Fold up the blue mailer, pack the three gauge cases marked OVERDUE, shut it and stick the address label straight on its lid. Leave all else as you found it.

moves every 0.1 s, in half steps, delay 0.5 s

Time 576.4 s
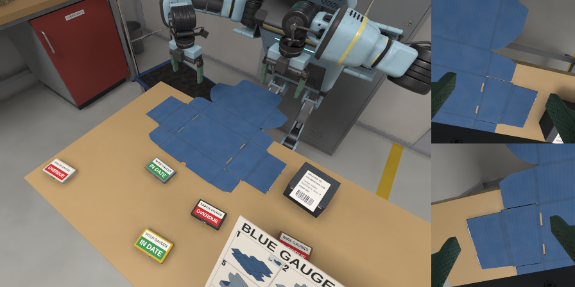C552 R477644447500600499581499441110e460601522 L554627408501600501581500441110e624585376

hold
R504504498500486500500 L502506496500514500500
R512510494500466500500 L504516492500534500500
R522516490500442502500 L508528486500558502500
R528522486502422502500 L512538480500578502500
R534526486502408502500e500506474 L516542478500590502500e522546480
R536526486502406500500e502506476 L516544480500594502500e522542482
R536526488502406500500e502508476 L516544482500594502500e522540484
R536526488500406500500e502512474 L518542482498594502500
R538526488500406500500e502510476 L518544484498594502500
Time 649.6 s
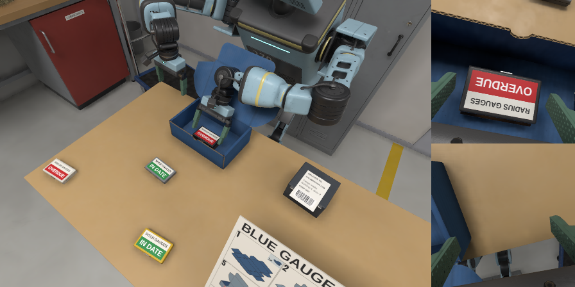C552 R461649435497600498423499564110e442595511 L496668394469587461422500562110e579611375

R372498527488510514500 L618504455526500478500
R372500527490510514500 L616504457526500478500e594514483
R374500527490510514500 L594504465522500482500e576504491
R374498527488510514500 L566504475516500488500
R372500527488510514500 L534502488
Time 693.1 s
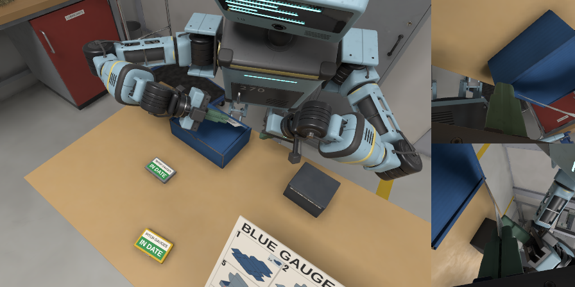C552 R510633382588546511537418544000e410616429 L538648378462582544410456505000e630639347

hold
hold
hold
hold
hold
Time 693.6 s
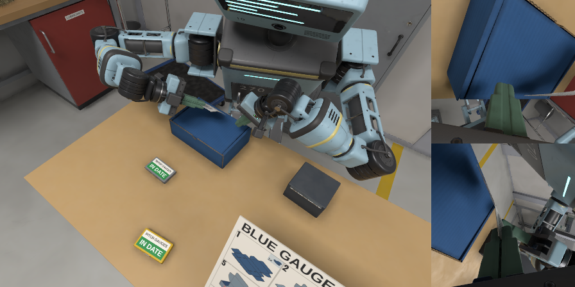C552 R494633394588545513536418544000e407617454 L522648389457583535424445536000e610638346

R498500498
hold
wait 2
Le506486496
Le518458490
Le520442490
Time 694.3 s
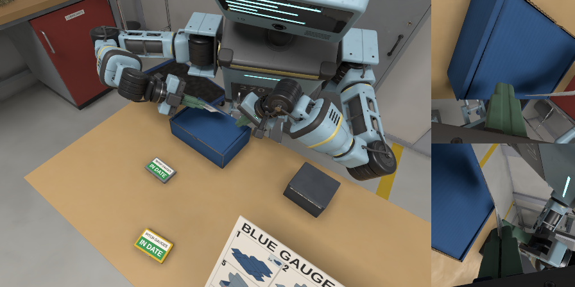C552 R494633394588546513536418544000e407617453 L522648389457583535424445535000e611638346

Le520438492
Le520436494
Le520436496
Le518440498
hold
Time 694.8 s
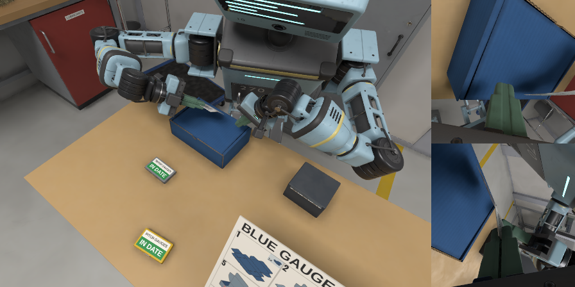C552 R494633394588545513536418544000e407617453 L522648389457583535424445535000e612634345

hold
hold
R504524502
R508546506
R504548504 L498500500
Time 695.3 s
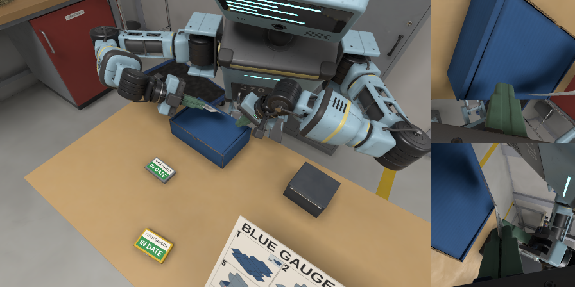C552 R494633394588545513536418544000e407617453 L522648389457583535424446535000e617617343

R500540502 L496500502
R498532500 L488500512
R500526500 L474500524
R498522498 L460500536e452486500
R496522496 L450500546e440484502
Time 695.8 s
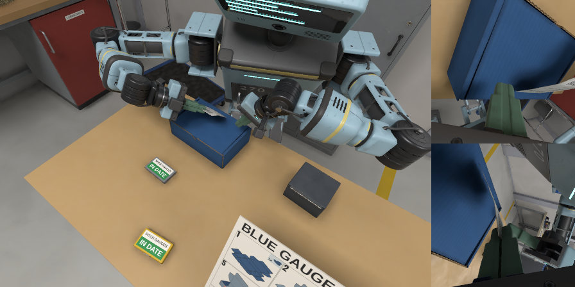C552 R495639394588545513536418544000e407618454 L522648389457583535424445535000e618616343

R494522492 L444500550e430484507
R492522490 L446504550
R492522490 L454518540
R494520494 L466532530
R496518496 L480536518
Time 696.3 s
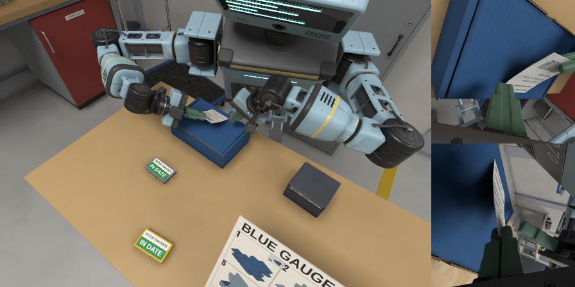C552 R495647394588545513536418544000e407619454 L516648395457583535424446535000e611615343

R496516496 L494532506
R498510498 L500528500
L502524498
L500518500
L500514500
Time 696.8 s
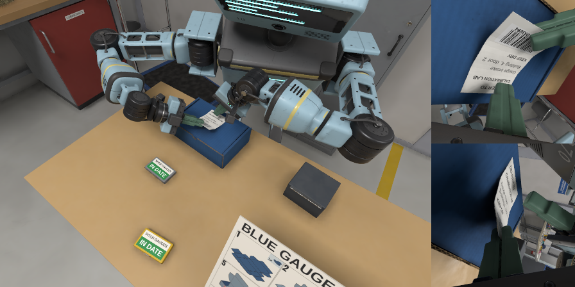C552 R493652392588545513536418544000e407620452 L504653406457583535424446535000e594614346

L500512500500500500500
hold
hold
R502494502500500500512
R504490504500500500516
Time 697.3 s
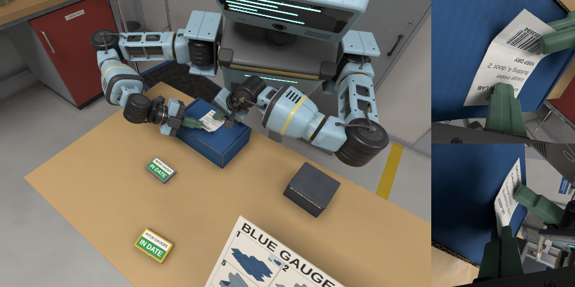C552 R493654392588545513536418544000e407620452 L504658406456583535424445535000e593618346

hold
R500496500
R490492498
R478486496
R464478494
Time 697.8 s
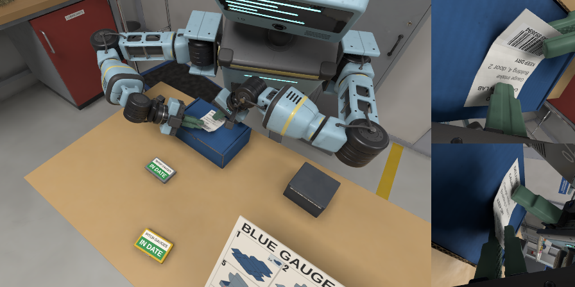C552 R493653392588545513536418544013e407620452 L504658406456582535425444535000e594619346

R452470492
R438462491
R432458491
R438460491
R452468492
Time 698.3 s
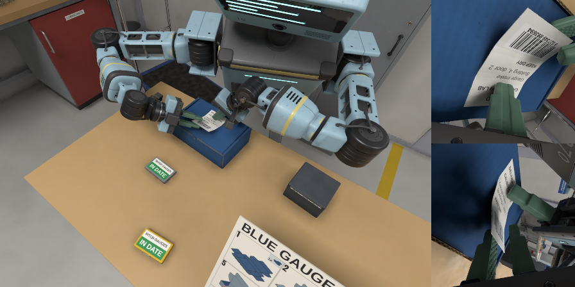C552 R490651392588546513536418544016e407620453 L504658406456582535425444535000e594619346

R474484496
R492496498
hold
hold
L500496500
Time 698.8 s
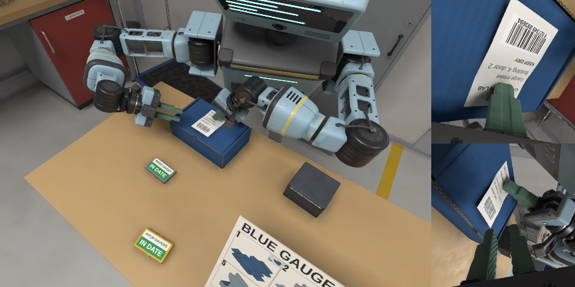C552 R474640390588546513536418544016e408618458 L504658406456582535425444535000e594619346

L498484496
L480482474e492488502
L466490456e492494502
L474508466
L490518488
L498520498
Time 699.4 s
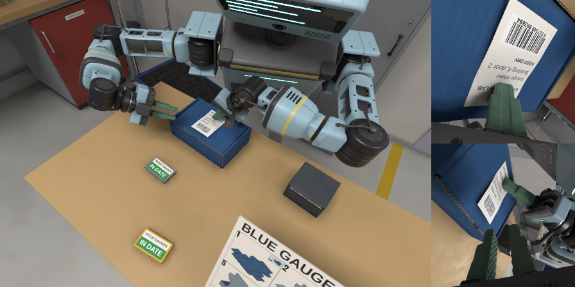C552 R472639390588545513536418544016e408618458 L504658406456583535424445535000e594618346

L500512500
hold
L500504500
L500494500
L496482496
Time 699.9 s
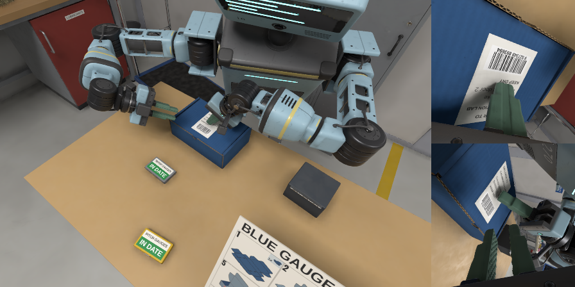C552 R472639389588545513536418544016e408617458 L498658400457583536424445535000e592618346

L480480474
L464492454
L472508464
L490518486
L500520498
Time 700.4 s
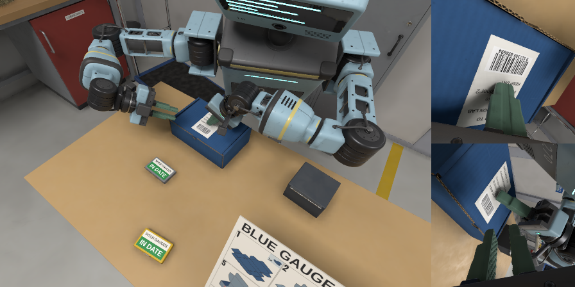C552 R472639389588545513536418544016e408617458 L498658399457583535424445535000e592619346

L500514500
hold
L500506500
hold
hold
